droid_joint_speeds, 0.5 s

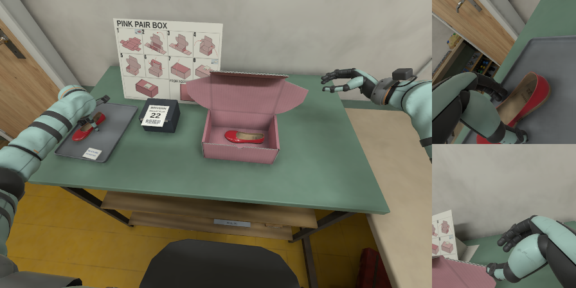R joints 32 52 -8 91 105 -53 55, 585 -257 1077, 15 90 -40, 99 -16 0, 30, tips 13 18 104, 18 60 105, 3 61 105. L joints 36 54 -24 68 49 -93 107, 540 548 867, 1 3 -100, -36 -93 -3, 60, tips 12 -3 104, 18 -76 105, 4 -75 105. Torso joints 289. Base. Head 6 50. Camera 111 8 1407, 58 6 -81, 10 -100 -1

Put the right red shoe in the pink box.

[0.00, 0.00, 0.00, 0.00, 0.00, 0.00, 0.00, 0.63, 0.000, 0.000, 0.000, 0.000, 0.000, 0.000, 0.000, 0.000, 0.000, -0.01, 0.00, 0.00, 0.01, 0.00, 0.00, 0.00, 0.38, 0.000, -0.013, -0.002, 0.000, 0.008, 0.000, 0.000, 0.010, 0.000, 0.000, 0.000, 0.000, 0.000, 0.00, 0.00]
